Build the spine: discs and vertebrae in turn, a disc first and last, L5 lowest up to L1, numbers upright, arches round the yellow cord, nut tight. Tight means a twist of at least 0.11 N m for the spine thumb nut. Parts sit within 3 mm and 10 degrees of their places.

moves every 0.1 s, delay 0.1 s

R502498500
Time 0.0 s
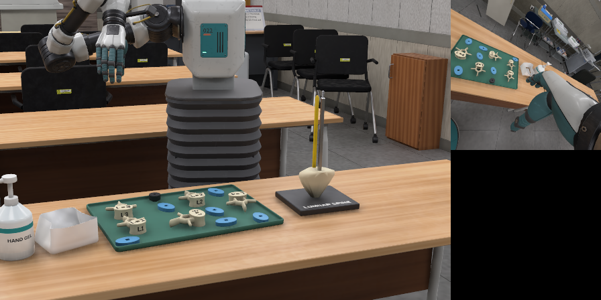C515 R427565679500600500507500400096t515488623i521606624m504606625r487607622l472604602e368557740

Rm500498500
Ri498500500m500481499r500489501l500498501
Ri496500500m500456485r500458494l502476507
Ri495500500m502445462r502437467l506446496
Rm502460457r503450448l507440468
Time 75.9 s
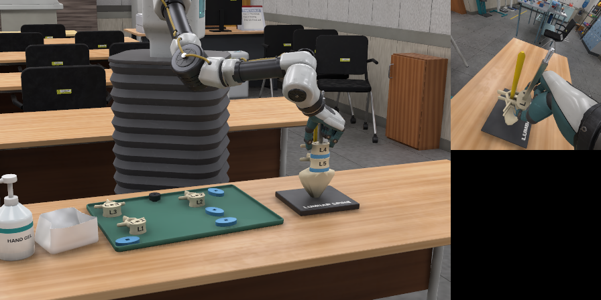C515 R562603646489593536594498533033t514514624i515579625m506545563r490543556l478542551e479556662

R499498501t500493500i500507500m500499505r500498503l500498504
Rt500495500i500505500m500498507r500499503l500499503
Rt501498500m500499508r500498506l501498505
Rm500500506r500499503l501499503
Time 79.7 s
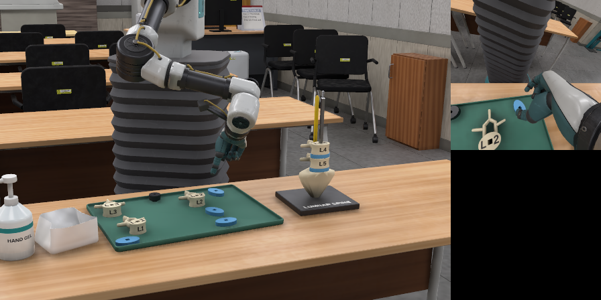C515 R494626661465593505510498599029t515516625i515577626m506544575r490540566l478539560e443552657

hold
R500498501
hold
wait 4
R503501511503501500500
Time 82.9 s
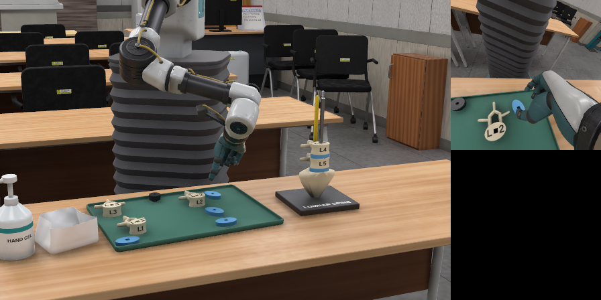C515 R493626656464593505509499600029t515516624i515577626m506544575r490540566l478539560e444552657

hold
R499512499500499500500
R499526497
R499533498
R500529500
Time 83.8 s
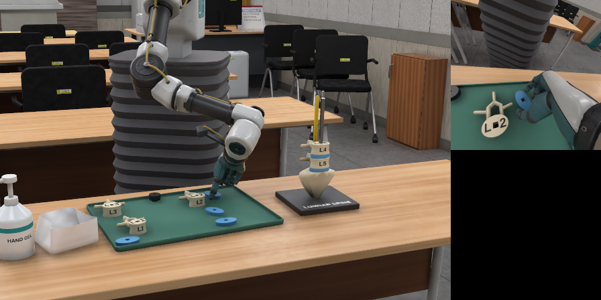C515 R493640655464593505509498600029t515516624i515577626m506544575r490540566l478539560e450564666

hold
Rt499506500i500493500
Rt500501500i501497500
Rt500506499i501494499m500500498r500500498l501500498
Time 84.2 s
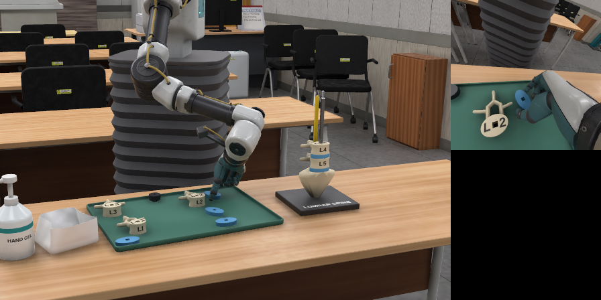C515 R493640655464593504508499600026t515517624i515574626m506544575r490540566l478539560e450564666

Rt500508499i501494499m500500497r500500497l501500497
Ri500495499m500500497
Rm500500497r500500497l500500497
Rm500500497r500500497
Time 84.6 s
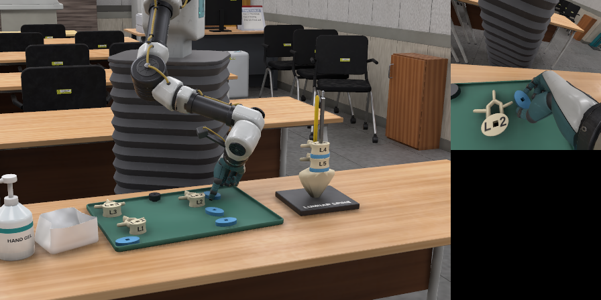C515 R493640655464593504508499600022t516520624i516570625m506544571r490540563l479539557e450564666

Ri500496499m500500497l500501498
Rm500500497r500501498l500501498
hold
Rr500501499
Rm500500499r500501499
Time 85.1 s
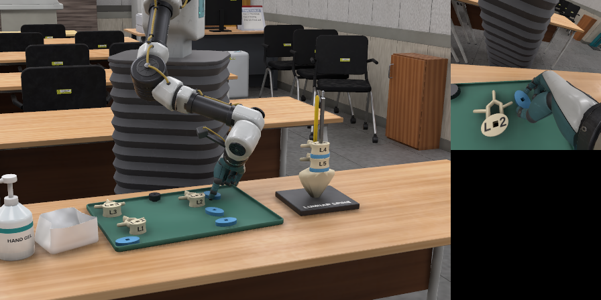C515 R493640655464593504508499600022t516520624i515570625m506544567r490541560l478540554e450564666

R500493501
R500480501
R501463501t499505500i500497500
R504449502500501500500t500504500m500500501
R511439505500504500500r500500501l501500501
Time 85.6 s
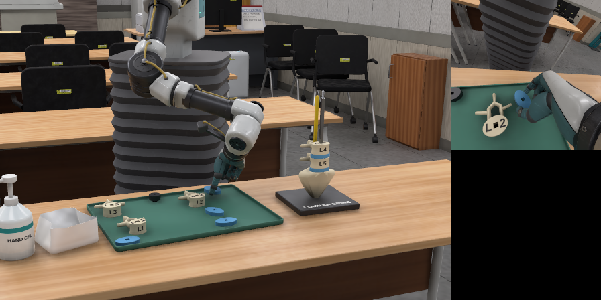C515 R493632655464593504508499600021t515521624i515571625m506544566r490541559l478540554e446555659

R521434508501508500500
R532433511501512500500m500500501
R542435513501515500500t501505499i501495499
R549439515501518500500i501494499
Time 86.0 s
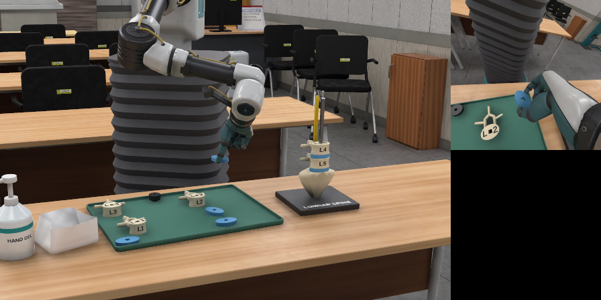C515 R501609658465593508519499598021t515521624i515571625m506544568r490541560l479540555e446535647

R554444516501520500500t501506499m500500499
R557449517500521500500i501494499r500500499l500500499
R559453518500521500500
R562456519500522499500
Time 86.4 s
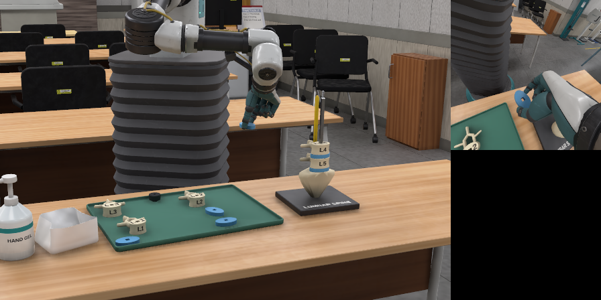C515 R521589664468593516542499591021t515521624i515571625m506544567r490541560l479540554e453535647

R564459520500523499500
R565463521500524500500
R566466521500524500500
R567469521500525500500
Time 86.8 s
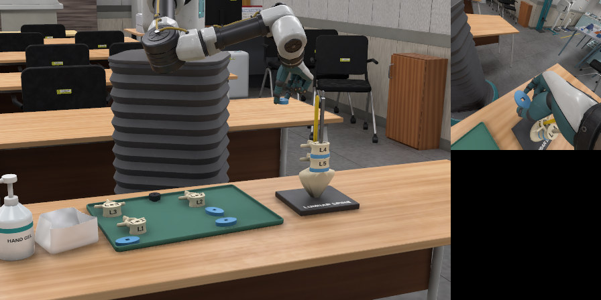C515 R545574672474593525566499575021t515521624i516571625m506544567r490541559l479540554e469549654

R568471521500525500500
R568474522500525500500
R569477522500525499500
R570480522499526499500
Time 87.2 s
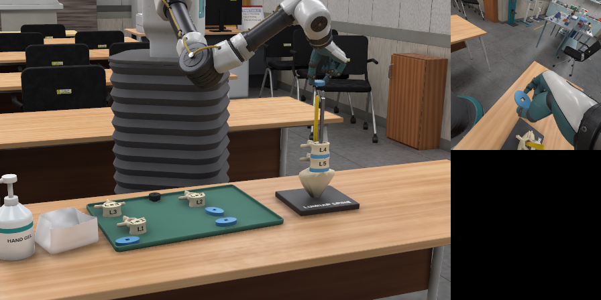C515 R570564680483593532586498550021t515521624i516571625m506544567r490541559l479540554e493557671

R570484522499526500500
R570488523499526500500
R567493522499525500500
R559497520499523499500
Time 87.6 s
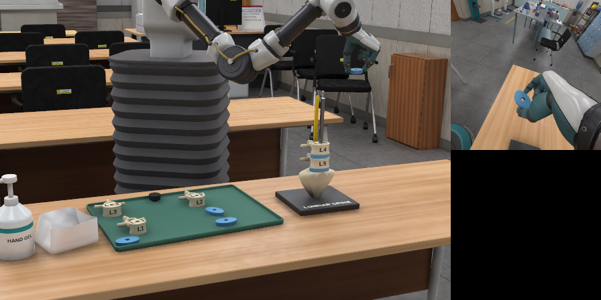C515 R597558689494593536598499520021t515521624i516571625m506544567r490541559l479540554e515555692

R545500515499518499500
R529502510499512499500
hold
R503501501t501505499i500495499
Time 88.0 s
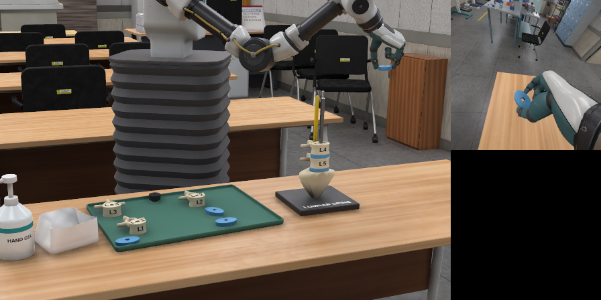C515 R614558695502593537600499499021t515521624i516571625m506544567r490541559l479540554e523552702

Ri500496499
R499499501499500500500m500500501r500500501l500500501
Rt501504500
hold
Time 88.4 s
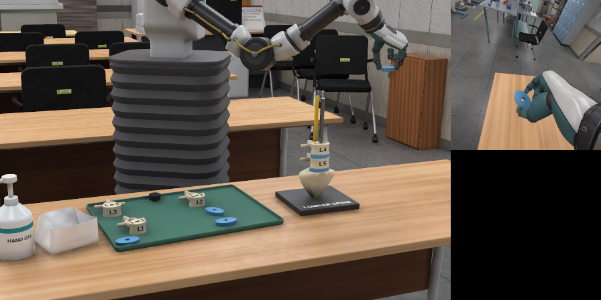C515 R614558695502593536600498499021t515522624i515571625m506544567r490541560l478540554e523552702

hold
hold
R498499500
hold
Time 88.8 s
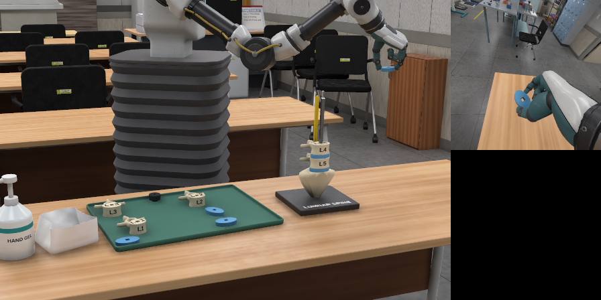C515 R614559695502593536600498499021t516521625i515571625m506544568r490541560l478540555e523552702

hold
hold
B500500499
B501501492
B503502480
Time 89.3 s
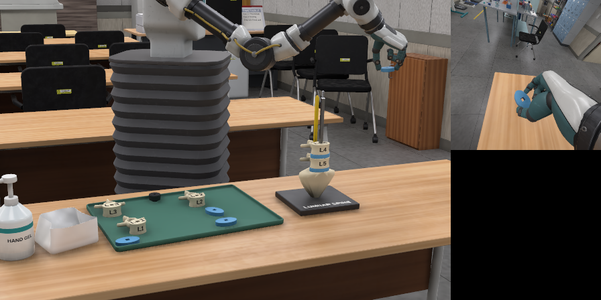C515 R613559694502593536600498498021t516521625i515571625m506544568r490541560l478540555e522552702

R499498501 B505504464
B506505451
B507506439
B509507431
